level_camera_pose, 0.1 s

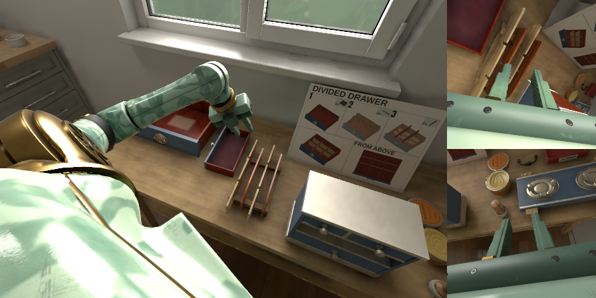R 616 457 -73, 26 68 69, 93 0 -36, 32. L 62 436 470, 45 88 14, 89 -45 -6, 32. Base. Head 47 48. Camera 667, 0 74 67, 100 0 0
R654614232526568569593500464032 L515609367545588514589455494032 B500500500 E500500

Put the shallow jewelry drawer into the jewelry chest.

L512613368543590509590456509032
